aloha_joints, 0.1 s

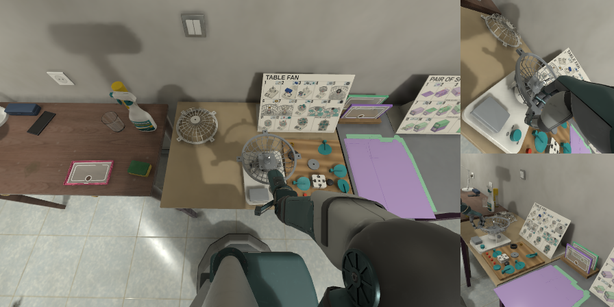R joints -83 30 139 -29 -12, 107 430 170, 14 5 -99, -5 100 5, 22, tips 16 27 124, 22 63 126, 5 64 126. Torso joints 715. Base. Head 90 65. Camera -60 234 884, 0 42 -91, 100 0 0
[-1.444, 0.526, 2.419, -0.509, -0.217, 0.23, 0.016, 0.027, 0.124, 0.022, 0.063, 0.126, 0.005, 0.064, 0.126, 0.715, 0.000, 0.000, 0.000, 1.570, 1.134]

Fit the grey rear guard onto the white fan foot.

[-1.443, 0.530, 2.419, -0.515, -0.218, 0.08, 0.020, 0.058, 0.113, 0.020, 0.042, 0.117, 0.004, 0.053, 0.121, 0.715, 0.000, 0.000, 0.000, 1.569, 1.134]
